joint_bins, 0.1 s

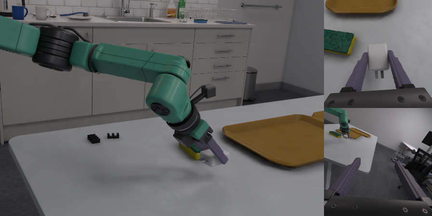R joints -36 13 66 115 -57 84 -92, 300 -352 254, 81 58 -7, 57 -76 31, 80. L joints 68 32 -67 56 -153 69 70, 665 302 64, 53 46 -71, 66 -75 0, 44. Torso joints 687. Camera 571 -511 426, -5 95 -30, 100 7 6

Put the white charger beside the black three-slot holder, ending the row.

128 128 128 129 128 128 128 255 131 139 118 146 134 136 139 109 127
